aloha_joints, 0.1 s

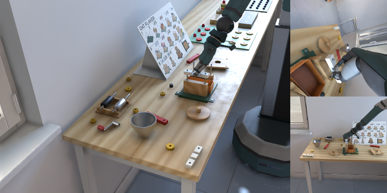R joints 31 64 75 -5 -42, 674 -385 125, 2 -48 -88, 100 2 1, 8, tips 16 30 124, 16 62 126, 7 45 62. Torso joints 756. Base. Camera 1931 -22 849, -75 -37 -54, -42 91 -5
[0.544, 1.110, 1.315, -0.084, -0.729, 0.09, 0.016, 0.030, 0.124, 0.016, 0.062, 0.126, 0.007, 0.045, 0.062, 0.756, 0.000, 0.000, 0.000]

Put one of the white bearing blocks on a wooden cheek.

[0.544, 1.165, 1.289, -0.112, -0.730, 0.00, 0.017, 0.042, 0.121, 0.017, 0.050, 0.122, 0.007, 0.045, 0.062, 0.756, 0.000, 0.000, 0.000]
